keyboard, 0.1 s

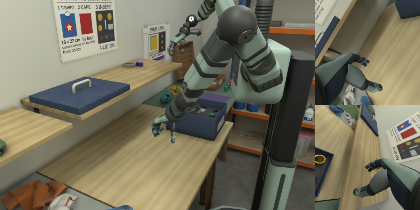R 109 273 1444, -5 99 10, -88 0 -47, 64, tips 13 1 104, 20 77 105, 5 77 105, -9 33 55. L 25 472 811, 0 100 0, 75 0 -66, 66, tips 13 1 105, 20 -78 105, 5 -79 105, -8 -34 55. Base. Camera 693, 0 39 92, 100 0 0

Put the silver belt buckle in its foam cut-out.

R> a18 r2 w3 i1 q2 j1
